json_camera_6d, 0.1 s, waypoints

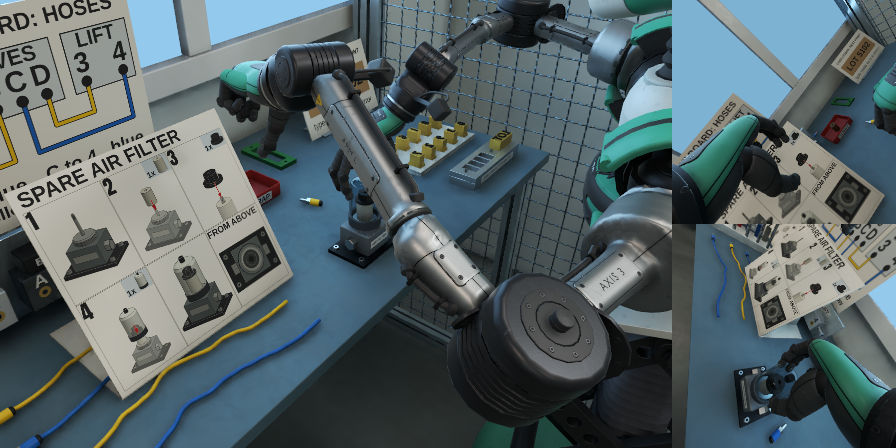R 50 -61 982, 1 83 56, -98 11 -14, 46, tips 14 16 124, 24 77 126, 6 77 125, -9 40 59, -21 39 54. L -108 -126 782, -30 59 75, 39 79 -46, 50, tips 15 -14 125, 23 -79 126, 6 -79 125, -10 -40 66, -21 -39 59. Base. Camera 627, -1 -83 -56
{"right": {"position": [0.050, -0.061, 0.982], "rotation": [0.180, 0.552, -0.814, -0.984, 0.113, -0.141], "gripper": 0.046, "thumb": [0.014, 0.016, 0.124], "index": [0.024, 0.077, 0.126], "middle": [0.006, 0.077, 0.125], "ring": [-0.009, 0.040, 0.059], "little": [-0.021, 0.039, 0.054]}, "left": {"position": [-0.108, -0.126, 0.782], "rotation": [0.869, -0.157, 0.470, 0.393, 0.795, -0.462], "gripper": 0.050, "thumb": [0.015, -0.014, 0.125], "index": [0.023, -0.079, 0.126], "middle": [0.006, -0.079, 0.125], "ring": [-0.010, -0.040, 0.066], "little": [-0.021, -0.039, 0.059]}, "base": [0.000, 0.000, 0.000]}

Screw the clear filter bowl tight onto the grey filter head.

{"right": {"position": [0.050, -0.061, 0.982], "rotation": [-0.513, 0.487, -0.706, -0.858, -0.289, 0.424], "gripper": 0.032, "thumb": [0.016, 0.036, 0.121], "index": [0.022, 0.065, 0.124], "middle": [0.006, 0.066, 0.122], "ring": [-0.010, 0.040, 0.058], "little": [-0.021, 0.040, 0.052]}, "left": {"position": [-0.107, -0.126, 0.782], "rotation": [0.869, -0.159, 0.469, 0.395, 0.794, -0.462], "gripper": 0.050, "thumb": [0.014, -0.015, 0.125], "index": [0.023, -0.078, 0.126], "middle": [0.006, -0.079, 0.125], "ring": [-0.010, -0.040, 0.065], "little": [-0.022, -0.040, 0.059]}, "base": [0.000, 0.000, 0.000]}
